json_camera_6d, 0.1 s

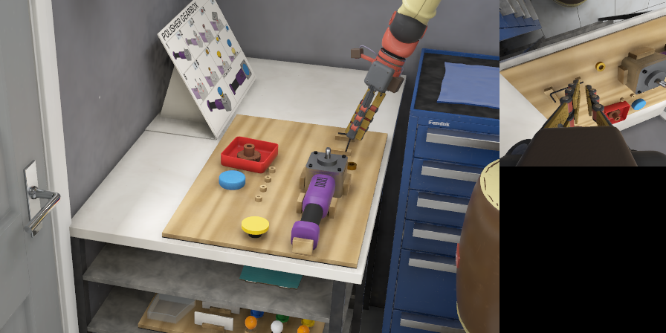R 251 -86 1988, -39 84 37, -42 20 -89, 12. Base. Camera 943, 2 -88 -48
{"arm": {"position": [0.251, -0.086, 1.988], "rotation": [0.822, 0.499, -0.275, -0.417, 0.198, -0.887], "gripper": 0.012}, "base": [0.000, 0.000, 0.000]}

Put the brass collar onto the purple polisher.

{"arm": {"position": [0.249, -0.079, 1.974], "rotation": [0.948, 0.305, 0.089, -0.032, 0.371, -0.928], "gripper": 0.012}, "base": [0.000, 0.000, 0.000]}
